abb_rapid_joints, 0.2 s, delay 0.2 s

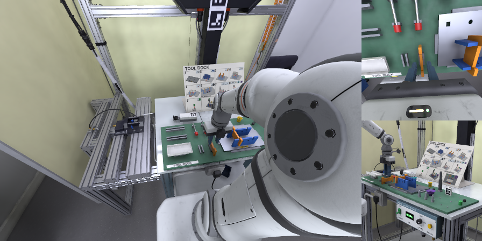R joints 16 -10 138 0 52 -16, 335 -78 76, 0 0 -100, 0 -100 0, 26. Torso joints 387. Camera 5 137 562, 71 -12 -69, -16 -99 0
MoveAbsJ [15.6,-9.6,137.6,-0.2,51.9,-15.8], vmax, fine, tool0;
g_MoveTo 25.8;
Set_torso [386.5];

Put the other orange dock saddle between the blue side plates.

MoveAbsJ [15.5,-6.9,140.3,-0.2,46.5,-15.6], vmax, fine, tool0;
